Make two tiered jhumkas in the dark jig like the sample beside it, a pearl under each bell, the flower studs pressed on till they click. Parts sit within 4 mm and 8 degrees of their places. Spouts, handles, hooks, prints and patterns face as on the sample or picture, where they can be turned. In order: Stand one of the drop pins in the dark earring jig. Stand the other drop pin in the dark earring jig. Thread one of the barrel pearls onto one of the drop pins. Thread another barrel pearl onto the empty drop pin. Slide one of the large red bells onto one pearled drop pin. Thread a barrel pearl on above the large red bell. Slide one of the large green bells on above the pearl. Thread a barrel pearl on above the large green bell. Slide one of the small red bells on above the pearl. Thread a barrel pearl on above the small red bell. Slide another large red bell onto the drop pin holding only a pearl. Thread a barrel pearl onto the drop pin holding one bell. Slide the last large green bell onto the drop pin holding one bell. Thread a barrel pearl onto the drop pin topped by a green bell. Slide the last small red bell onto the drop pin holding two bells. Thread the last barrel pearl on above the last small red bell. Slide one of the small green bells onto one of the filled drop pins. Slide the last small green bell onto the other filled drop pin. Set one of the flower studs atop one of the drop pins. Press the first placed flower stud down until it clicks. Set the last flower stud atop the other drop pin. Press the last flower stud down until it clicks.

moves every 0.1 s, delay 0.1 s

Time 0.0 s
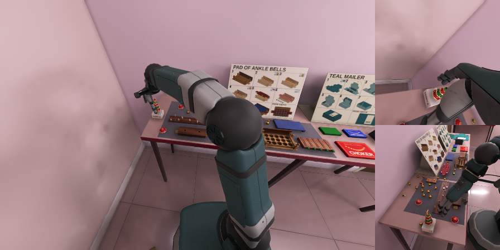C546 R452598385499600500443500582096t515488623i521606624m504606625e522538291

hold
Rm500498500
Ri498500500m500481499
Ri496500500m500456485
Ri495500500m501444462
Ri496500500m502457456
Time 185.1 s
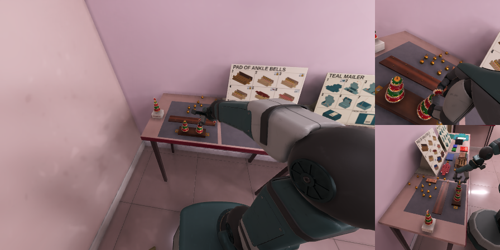C546 R518618374471596506521500598000t517535607i519554608m507543574e543529264

Rt501505498i501496498m500500497
Rt500504499m500500497
Rm500500497
Rm500500497
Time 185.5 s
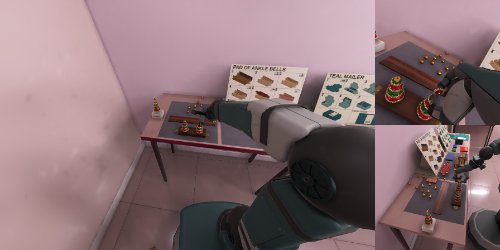C546 R518618374471596506521500598000t518535606i519554608m507543570e543529264

hold
Rm500500497
Rt501505498i501495497m500501498
R500503500t502512494i502489493
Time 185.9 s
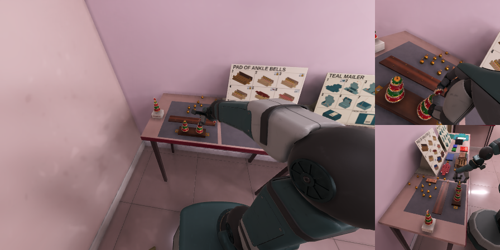C546 R518618374471596506521500598000t517536606i519554608m507544566e543529264

R500506500t503519489i504483488
R500507500t503521487i504481486m500500499
R501508499m500501498
hold
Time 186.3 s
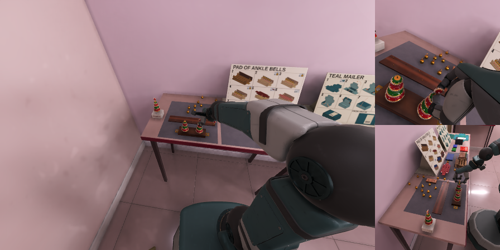C546 R518619374471596506521500598000t518537605i519553607m507544565e543529265

R500506500m500501498
Rt502519489i504482488
hold
R500505500t502518490i504483489
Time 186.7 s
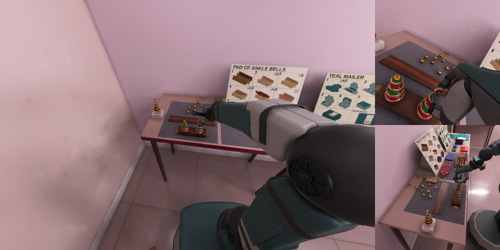C546 R518619374471596506521500598000t518537605i519553606m507545563e543529265

R500501500t502514493i503486492m500500499
R500498500t501510496i502490495
R499496500t501508497i502492496
R500495500t501507497i502493496
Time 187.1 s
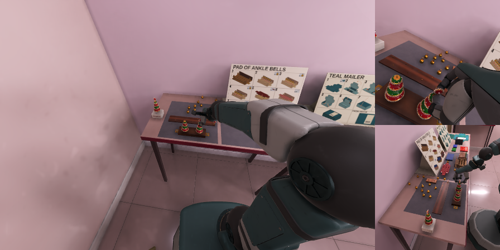C546 R519619373472596506521500598000t517537606i520553608m507545562e543529264

Rt501506497i500494496
Rt502505498i498494497
Rt502504498i498495497
hold
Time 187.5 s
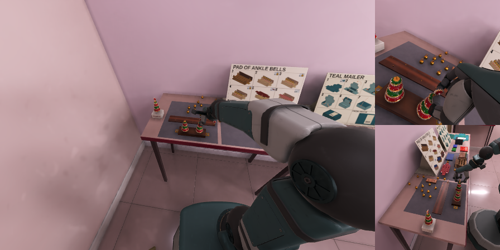C546 R519618374472596506521500598000t518536606i519553608m507545562e543529264

Rt501504498i501496497
Rt500502499i500498498m500499501
Ri500498499m500499503
R500501499m500499504
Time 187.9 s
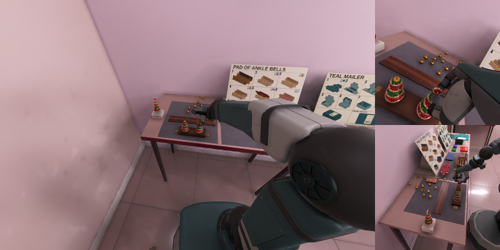C546 R519618374472596506521500598000t518536606i519553608m507545563e543529264

R501503498m500499504
hold
R501501499t500501500i500498499
Ri500499500m500500499
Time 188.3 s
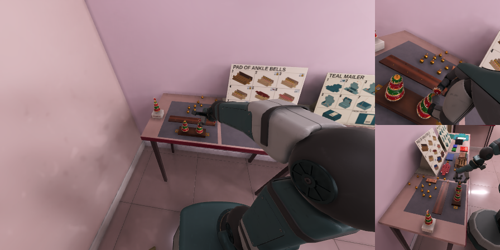C546 R519619373472596506521500598000t518536606i519553608m507543567e543529263

Rt500499500i500501500
Rt500497500i500503500
Rt500495500i499506499
Rt499490500i498513499m500500502
Rt500495501i499510500m500500506
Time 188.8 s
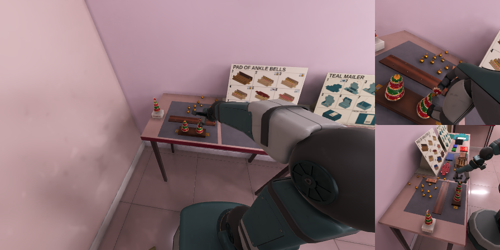C546 R519619373472596506521500598002t518533606i519556608m507544566e543529263

Rt499498500i499506500
R500498500t500501500m499500506
R502489500500501500500
R503479500
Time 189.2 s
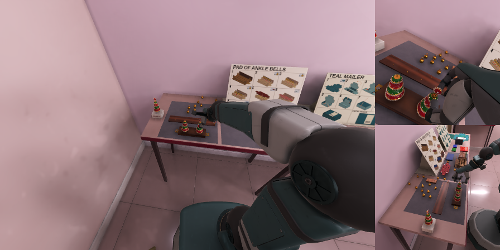C546 R519618373472596506521500598011t517528607i517566608m506543572e543529262

R505475499500499498500m500500501
R506477498499496496500
R505484499499496496500
R503491500
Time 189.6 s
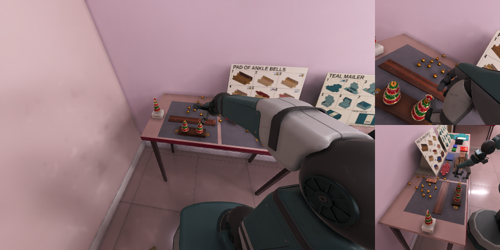C546 R521608372475597505519500598011t518528607i517566608m506543574e544529258

R502497500500499499500
hold
hold
hold
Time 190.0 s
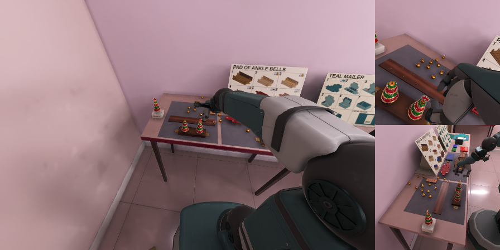C546 R522607372476597504517500598011t518528607i517566608m506543574e544529258

R506493504500502500500
R514488510500504500500
R525496519500507501500t500503499i500497499m500500499
R534511525500510501500t500500499i500499500m500500501
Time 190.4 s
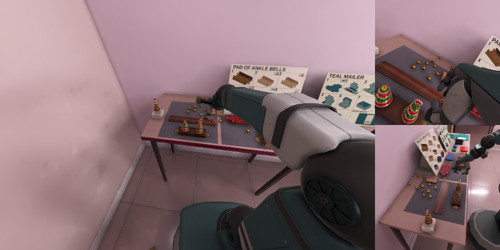C546 R527604377476597506523500597011t518528607i517566608m506543574e544529261

R537526526500510501500t500502499i500498499m500501500
R534535522500508500500t500500501i500500501m500501501
R530540519501507500500
R527541518501506500500
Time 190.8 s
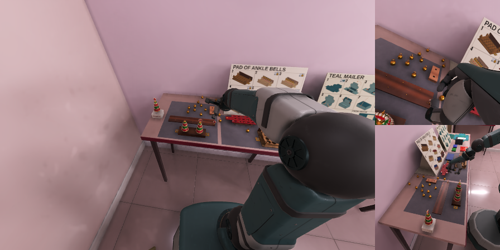C546 R539615385476597508534501594010t518530606i518565608m506544574e544529270

R522537513500505500500
R515530509500503500500t500500499i500500499
R508519504
R504511501
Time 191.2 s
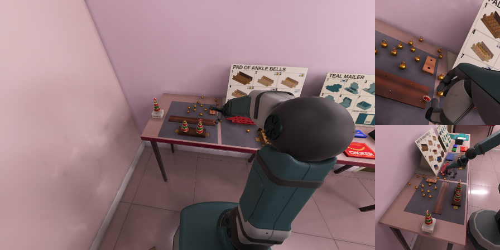C546 R547630391476597509540501592010t517530606i518565608m506544574e546532284

hold
hold
hold
R495506503500499500500
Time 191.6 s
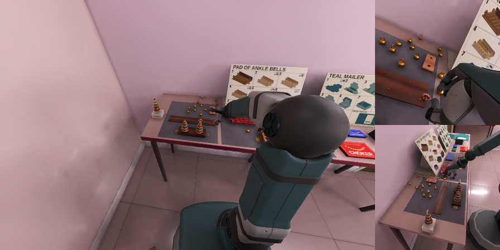C546 R547631391476597510540500592010t517530606i518565607m506544574e546532285

R490513506501498500500
R491517506
R496516503500499500500
R499514501
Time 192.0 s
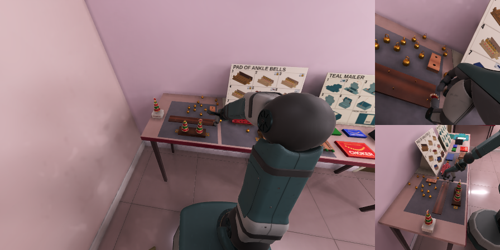C546 R544638393476597510538500593010t517530606i518565607m506544574e546534290

R500511500
hold
hold
R500500500t500505500i500495500
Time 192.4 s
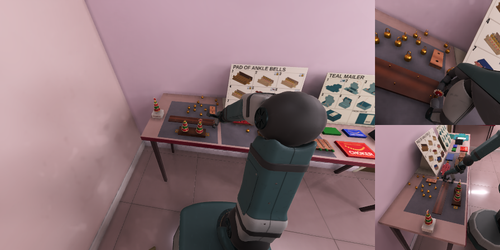C546 R544640393476597510538500593010t518530606i518565607m506544574e546535291

hold
hold
Ri501495500
Ri501495500
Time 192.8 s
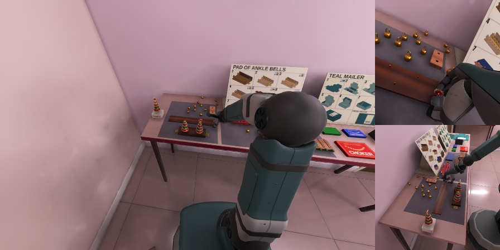C546 R544640393476597510538500593003t518534606i518560608m506544574e546535291

Rt500501500
Rt500502500i500495500
Rt500503500i500495500
Rt500498500i499500500
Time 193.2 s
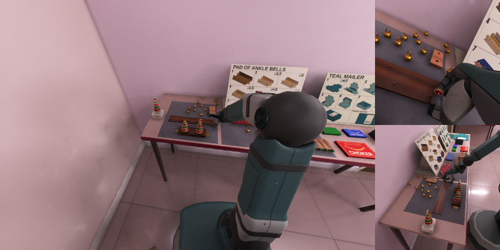C546 R544640393476597510538500593000t518536606i519555608m506544574e546535291

Rt500500499i500499498m500500499
Rm500500497
Rt500502499i500498499
Rm500500497
